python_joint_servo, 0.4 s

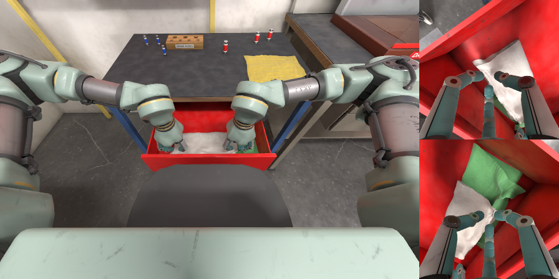R joints 92 30 -97 130 -132 104 68, 394 -103 726, 12 0 -99, -99 0 -12, 22, tips 0 -19 147, 17 9 147, -17 10 147. L joints 97 35 -104 131 -129 95 69, 394 121 721, 12 0 -99, 99 0 12, 23, tips 0 19 147, 17 -10 147, -17 -10 147. Torso joints 161. Base. Head 0 55. Camera 106 -8 1185, 56 0 -83, 0 -100 -1
right.servo_j([1.613, 0.521, -1.700, 2.261, -2.306, 1.808, 1.184])
right.gripper.move(0.022)
right.move_thumb(0.000, -0.019, 0.147)
right.move_index(0.017, 0.009, 0.147)
right.move_middle(-0.017, 0.010, 0.147)
left.servo_j([1.687, 0.606, -1.821, 2.294, -2.250, 1.653, 1.210])
left.gripper.move(0.023)
left.move_thumb(0.000, 0.019, 0.147)
left.move_index(0.017, -0.010, 0.147)
left.move_middle(-0.017, -0.010, 0.147)
torso.move(0.161)
base.move(0.000, 0.000, 0.000)
head.move(-0.002, 0.961)

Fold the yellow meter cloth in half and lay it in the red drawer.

right.servo_j([1.727, 0.525, -1.632, 2.174, -2.097, 1.844, 0.955])
left.servo_j([1.803, 0.607, -1.748, 2.208, -2.022, 1.695, 0.960])
left.move_thumb(0.000, 0.020, 0.146)
left.move_index(0.018, -0.010, 0.147)
left.move_middle(-0.016, -0.010, 0.146)
